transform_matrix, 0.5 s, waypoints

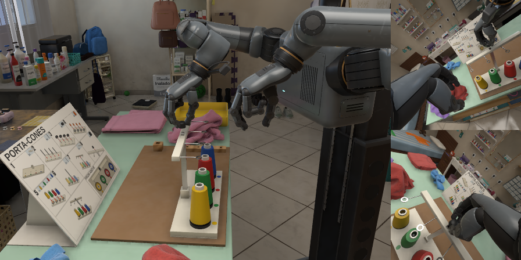R 493 -14 274, 0 0 -100, 100 -1 0, 13, tips 17 31 123, 25 62 124, 6 59 124, -13 42 57. L 390 219 340, 0 0 -100, -97 24 0, 34, tips 17 -21 124, 26 -72 124, 6 -73 125, -13 -40 66. Camera 749 888 623, -29 -88 -37, -95 32 -3
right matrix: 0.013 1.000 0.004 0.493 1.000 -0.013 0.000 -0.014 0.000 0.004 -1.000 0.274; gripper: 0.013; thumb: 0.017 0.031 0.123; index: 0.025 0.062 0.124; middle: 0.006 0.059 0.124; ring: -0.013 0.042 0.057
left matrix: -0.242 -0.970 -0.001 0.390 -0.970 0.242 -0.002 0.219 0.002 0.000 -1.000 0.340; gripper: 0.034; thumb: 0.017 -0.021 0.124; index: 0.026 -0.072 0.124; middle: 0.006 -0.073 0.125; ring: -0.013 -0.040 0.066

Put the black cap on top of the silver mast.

right matrix: 0.011 1.000 0.002 0.493 1.000 -0.011 0.001 -0.014 0.001 0.002 -1.000 0.268; gripper: 0.000; thumb: 0.019 0.049 0.117; index: 0.024 0.053 0.121; middle: 0.006 0.051 0.121; ring: -0.013 0.041 0.057
left matrix: -0.251 -0.968 -0.002 0.391 -0.968 0.251 0.006 0.219 -0.005 0.004 -1.000 0.340; ring: -0.013 -0.041 0.066
